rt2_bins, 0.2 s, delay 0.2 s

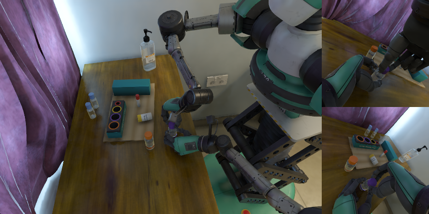R 394 -106 847, 1 -1 -100, 49 -87 1, 20, tips 16 26 125, 24 62 125, 6 60 125, -10 43 56, -22 42 51. L 396 -95 799, 15 -89 -43, -98 -17 1, 27, tips 15 -24 124, 23 -65 125, 6 -65 125, -10 -43 56, -22 -42 51. Base. Camera 548 428 1508, -15 -68 -72, -96 27 -6

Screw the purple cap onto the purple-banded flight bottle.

0 128 128 128 128 128 128 241 128 128 128 128 128 128 128 128 128 128 128 128 128 128 128 128 128 128 128 128 128 224 128 128 128 128 128 128 128 128 128 128 128 128 128 128 128 128 128 128
